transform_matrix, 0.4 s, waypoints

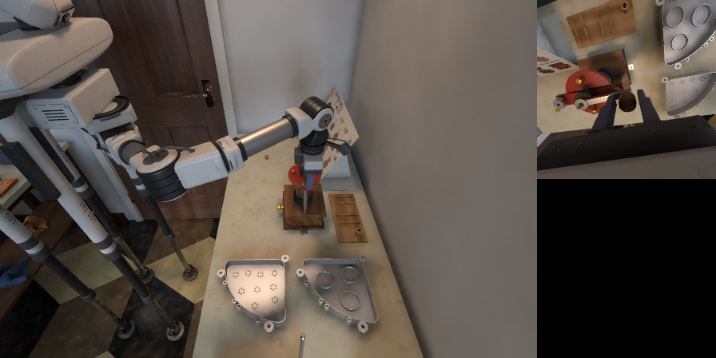R 804 -92 260, -2 8 -100, -1 -100 -8, 37. Base. Camera 720 -667 786, -4 74 -67, 100 1 -5
matrix: 1.000 -0.006 -0.021 0.804 -0.004 -0.997 0.075 -0.092 -0.021 -0.075 -0.997 0.260; gripper: 0.037
base: 0.000 0.000 0.000

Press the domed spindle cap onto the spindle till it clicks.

matrix: 0.999 0.038 -0.021 0.799 0.039 -0.997 0.070 -0.076 -0.018 -0.070 -0.997 0.325; gripper: 0.034
